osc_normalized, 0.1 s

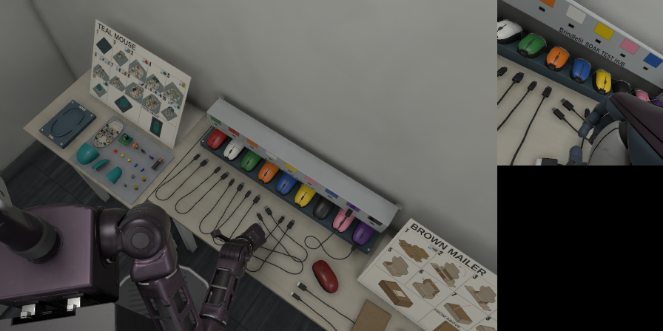R 153 -392 84, 18 10 -98, 54 -84 2, 5, tips 14 26 91, 15 53 92, 6 36 62, -8 34 55, -18 33 50. Base. Camera -182 -317 1293, 43 -8 -90, -15 -99 2

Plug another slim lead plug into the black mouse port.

[0.005, 0.068, -0.031, -0.006, 0.012, 0.086, 0.85, 0.000, 0.000, 0.000, 0.000, 0.000, 0.000, 0.000, 0.000, 0.000, 0.000, 0.000, 0.000, 0.000, 0.000, 0.000, 0.000, 0.000, 0.000]
